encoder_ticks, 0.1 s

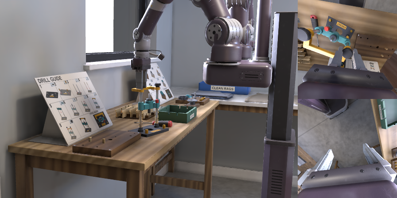R joints 92 -9 38 114 0 37 13, 51 -462 305, 0 0 -100, 96 -27 0, 94. L joints -27 30 29 83 0 37 24, 445 -5 220, 0 0 -100, 4 100 0, 30. Torso joints 869. Base. Camera -156 1529 407, 34 -93 -15, -94 -35 2
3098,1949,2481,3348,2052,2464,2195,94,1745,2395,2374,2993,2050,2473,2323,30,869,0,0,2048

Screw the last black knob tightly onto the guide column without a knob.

3098,1949,2481,3347,2052,2464,2195,94,1743,2398,2373,2991,2045,2478,1982,0,869,0,0,2048
